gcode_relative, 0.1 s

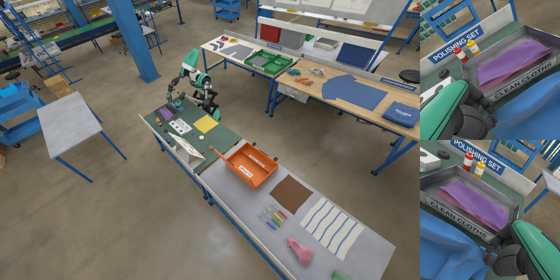R 502 -101 73, -1 18 -98, 100 4 0, 0, tips 16 46 123, 16 62 125, 6 45 62, -10 43 56, -22 42 51. L 507 98 74, -1 -18 -98, -100 4 0, 0, tips 16 -44 122, 16 -58 124, 7 -45 62, -10 -43 56, -22 -42 51. Base. Camera 1298 1946 1656, -35 -53 -78, -74 66 -12

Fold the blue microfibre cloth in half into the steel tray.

T1 G91 G1 X7.0 Y-0.1 Z-4.9
T2 G91 G1 X7.0 Y-0.1 Z-4.9
